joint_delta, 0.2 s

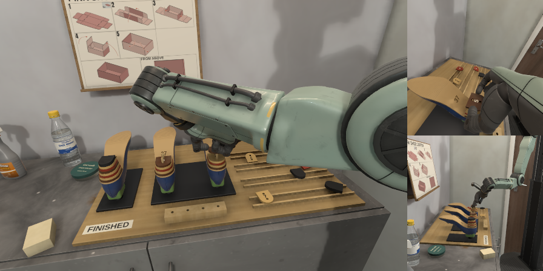R joints -24 13 83 -43 -108 138, 558 35 146, 37 -17 -91, -41 -91 1, 22, tips 23 27 129, 23 83 131, 8 54 77, -14 52 68. Torso joints 827. Base. Camera 144 282 423, 80 -41 -43, -47 -88 -5

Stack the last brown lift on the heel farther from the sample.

R499498495501510500485t500504498i501494497m500500500r500499500 B500500500
